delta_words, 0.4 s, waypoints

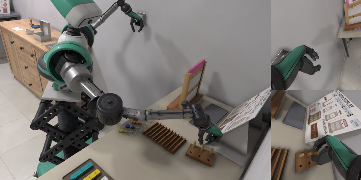R 356 655 668, 1 100 1, 92 -1 40, 22, tips 15 28 124, 23 65 125, 6 65 125, -10 41 66, -22 39 59. L 35 407 1512, 7 100 -1, -99 6 -10, 21, tips 15 -29 124, 24 -65 125, 7 -65 125, -10 -40 66, -22 -39 59. Base. Camera 738, 3 52 85, 100 -6 0

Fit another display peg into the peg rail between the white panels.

R down 33 away 1 tipnear 1 cw 1 tipleft 1 open 1t500500500m500500500l500500499 L right 0 close 1t500500500i500500500m500500500r500500500l500500500 B500500500
